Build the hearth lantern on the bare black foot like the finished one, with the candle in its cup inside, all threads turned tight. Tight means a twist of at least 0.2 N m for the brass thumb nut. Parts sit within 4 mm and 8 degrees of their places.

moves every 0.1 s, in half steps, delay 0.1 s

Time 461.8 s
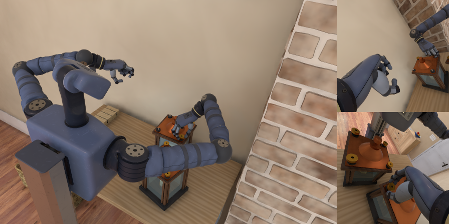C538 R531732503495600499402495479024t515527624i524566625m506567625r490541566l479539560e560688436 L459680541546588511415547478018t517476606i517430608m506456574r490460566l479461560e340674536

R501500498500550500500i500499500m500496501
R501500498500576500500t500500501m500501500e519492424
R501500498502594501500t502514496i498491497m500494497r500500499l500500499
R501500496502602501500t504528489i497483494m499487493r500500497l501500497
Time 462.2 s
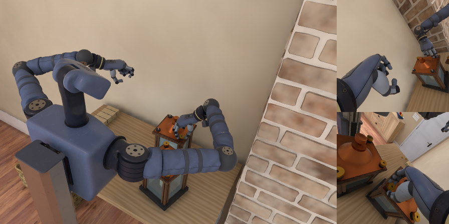C538 R531733503495600500403496523022t514528625i524565626m506565626r490541566l479539560e562688426 L460680541546588511415547478018t517476606i517430608m506456574r490460566l479461560e340674536

R500500497502602501500t505533486i497481494m499484493
R498498499502594501500t504529488i497483494m499485494r500500497l501501497
R498498499503584500500t504527489i497483494r500500497l501500497
R498498499500578500500t503524491i498485495m500487495e499482462
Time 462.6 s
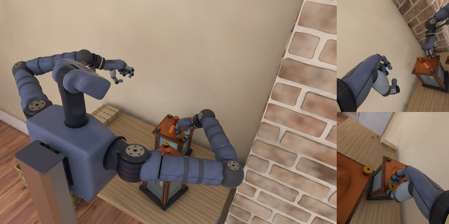C538 R531733503497600504442495582017t515531624i524563625m506564625r490541562l479539556e564686407 L459680541546588511415547478018t517476606i517430608m506456574r490460566l479461560e340674536

R498498499500576500500t503520493i498487496m500489496r500500497l500500498
R498500499500574500500t503517495i498489497m500491497l500500498
R498500499500576500500t503514496i498491497m500492497r500501497
R498500499500582500500t503511497i499492498m500493498l500501498
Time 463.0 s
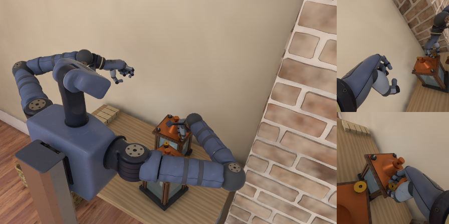C538 R531733503500600505495495600018t514531624i524563626m506565625r490540559l479539553e564683402 L460680541546588511415547478018t517476606i517430608m506456574r490460566l479461560e340674536

R497500500500590500500t503509498i499493498m500494498r500501498
R499500502500596500500t503508498r499501498
R499500502500598500500l500501499
R497500500498586499500i498494498r499501499e489510599
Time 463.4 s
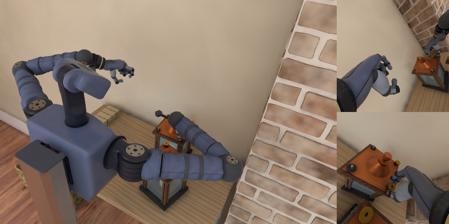C538 R531733503503600505559494581019t515529624i524563626m506564625r490542557l479540552e564686413 L460680541546588511415547478018t517476606i517430608m506456574r490460566l479461560e340674536

R499500502498566499500r500501499l500501499
R498500499498536499500t502510497
Rt502512496i499493498
R500500497497502500500t502513496m499493497
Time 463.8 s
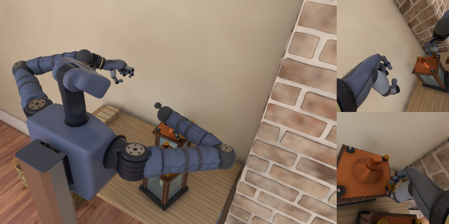C538 R531733503505600504585494552019t515530624i524563626m506564625r490543556l478541551e562688428 L460681541546588511415547478018t517476606i517430608m506456574r490460566l479461560e340674536

Rt502514496i499492498
Rt502516495i498490497m500491496
Rt501512497i499493498m500494498
Rt500503499i500498499m500498499
R500498497500492500500t500499500i500501500m500501500
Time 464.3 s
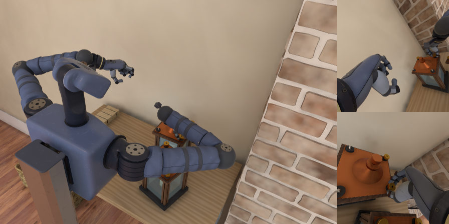C538 R531733503504600503585495552018t515530624i524562626m506564625r490543556l478541551e562688429 L460680541546588511415547478018t517476606i517430608m506456574r490460566l479461560e340674536

R500500497500470500500t500498500i500503500m500502500
R501500498500446500500t500497500i500503500m500503500
R502500497500422500500t500495500i500505500m500505500e511484414
R502500497500406500500t500494500i499506500m500505500r500497503l500499501
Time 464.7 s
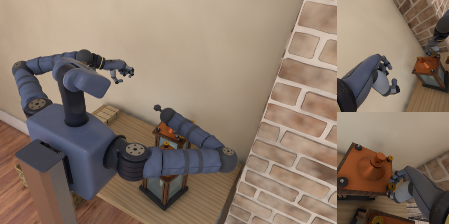C538 R531733503504600503567495574025t515527624i524566626m506567625r490543556l478541551e564686417 L459680541546588511415547478018t517476606i517430608m506456574r490460566l479461560e340674536

R501498498502406501500t500497500m500503500r500498506l500498505
R501496498502412501500r500499505l500499504e498484436
R503500500500418503500r500500503l501499506
R503500502502424501500r500500502
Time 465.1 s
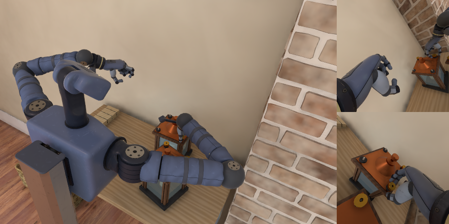C538 R531733502501600504513496599033t515523624i523571626m506571625r490540561l478540554e564684404 L460680541546588511415547478018t517476606i517430608m506456574r490460566l479461560e340674536

R503500502502426501500i500499500r500500502l501499504
R503498502502424501500r500500502l500500502
R502500501502424501500r500500502
R502500501500420500500r500500502l500500501
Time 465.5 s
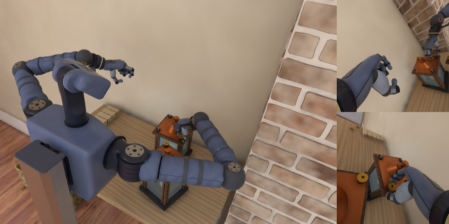C538 R531733503498600504457495590033t515523624i523571626m506571625r490541563l479539559e564684403 L460680541546588511415547478018t517476606i517430608m506456574r490460566l479461560e340674536

R500500503498410499500r500500502
R499500502500400500500
R499500502500396500500
R500500503500398500500e483504600
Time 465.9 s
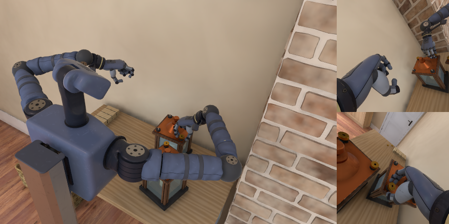C538 R531733503495600502410495544033t515523624i523570626m506571625r490540565l478539560e564687417 L460680541546588511415547478018t517476606i517430608m506456574r490460566l479461560e340674536

R499500502500414500500
R499498502500436500500
R500500500500466497500
R501500498500488497500
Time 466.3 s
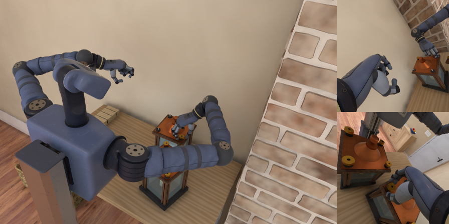C538 R531733503494600499402494479033t515523624i523570626m506571625r490540566l478539560e560688436 L459680541546588511415547478018t517476606i517430608m506456574r490460566l479461560e340674536

hold
hold
R500500500500502500500t500504501i500494500m500495500
R499500502500504500500
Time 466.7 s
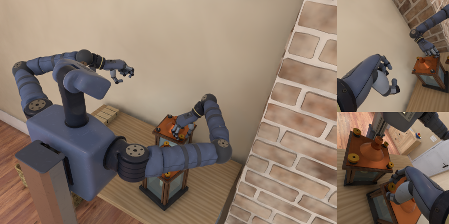C538 R531733503495600499403495477033t515523624i523570626m506571625r490540566l478539560e560688436 L460680541546588511415547478018t517476606i517430608m506456574r490460566l479461560e340674536

Rt500504500i500494500m500495500
R500500500500506500500t500506500i500498500m500495500
R501500498500526500500t500505499i500496499m500498499
R501500498500550500500t501516495i499491497m500494497r500500498l500500498e514498451
